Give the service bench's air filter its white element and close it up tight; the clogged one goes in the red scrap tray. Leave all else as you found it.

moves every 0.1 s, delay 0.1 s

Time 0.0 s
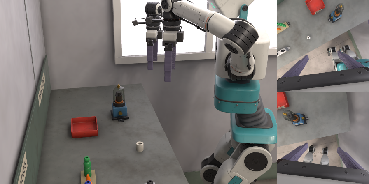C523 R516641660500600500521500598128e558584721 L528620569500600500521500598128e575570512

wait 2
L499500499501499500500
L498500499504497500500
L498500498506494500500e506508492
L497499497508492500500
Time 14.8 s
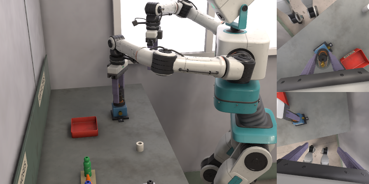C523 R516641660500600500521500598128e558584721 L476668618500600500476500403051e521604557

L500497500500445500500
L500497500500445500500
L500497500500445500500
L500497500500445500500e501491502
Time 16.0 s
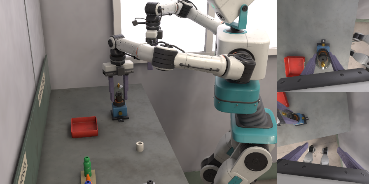C523 R516641660500600500521500598128e558584721 L476668618500600500594500535051e521599558

L500497500500500500517
hold
hold
hold
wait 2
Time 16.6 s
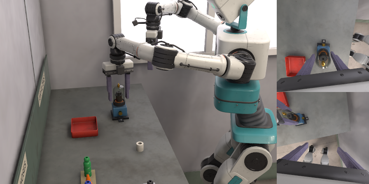C523 R516641660500600500521500598128e558584721 L476667618500600500594500535068e521599558

L501502500500504499500
L501502500500521500500
L500502500500539500500
L500502500500546500500
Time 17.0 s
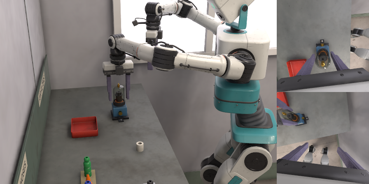C523 R516641660500600500521500598128e558584721 L476668618500600500599500514068e521599558

L500502500500548500500
L500501500500549500500
L500500500500548500500
L501500500500548500500
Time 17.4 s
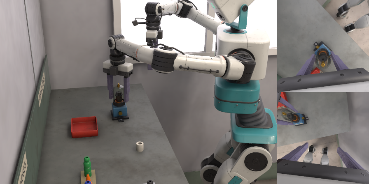C523 R516641660500600500521500598128e558584721 L476668618500600500583500444068e521602558

L501500500500549500500
L500500500500549501500
L499500500500548501500
L500500500500548500500
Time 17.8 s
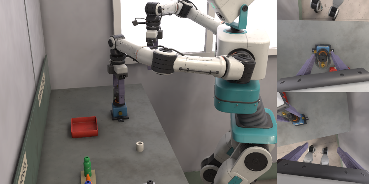C523 R516641660500600500521500598128e558584721 L476668618500600500523500403068e521603557

L500500500500548500500
L500500500500548500500
L500500500500548500500e500500500
L500500500500548500500
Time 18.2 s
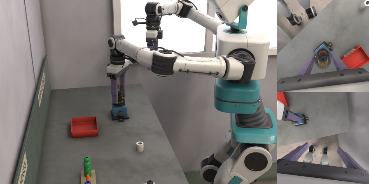C523 R516641660500600500521500598128e558584721 L476668618500600500452500412068e521604557

L500500500500545500500
L500500500500528500500
L500500500500510500500
L500500500
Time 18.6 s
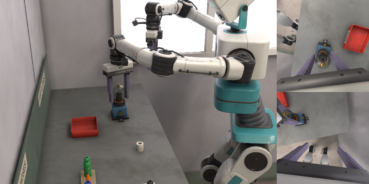C523 R516641660500600500521500598128e558584721 L476668618500600500414500448068e520605557

hold
L500500500500499500460
L500500500500500500460
L500500500500500500460
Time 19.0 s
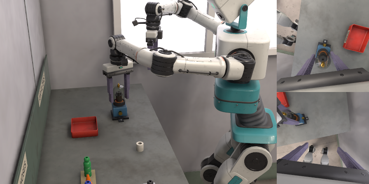C523 R516641660500600500521500598128e558584721 L476668618500600500414500449068e520605557

L500500500500500500460
L500500500500500500490
L500500500500500500490
L500500500500496500490
L500499500500477500500
